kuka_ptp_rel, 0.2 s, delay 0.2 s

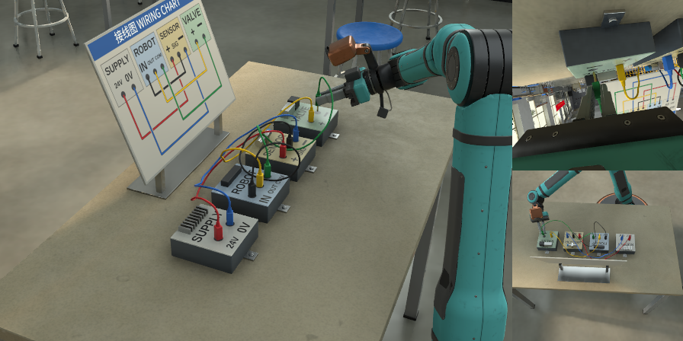R joints 63 13 106 72 71 -114, 563 -545 86, 86 28 -42, -31 95 1, 12. Camera 40 865 835, 38 -75 -54, -89 -45 1

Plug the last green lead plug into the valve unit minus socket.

GRIP(0.0)
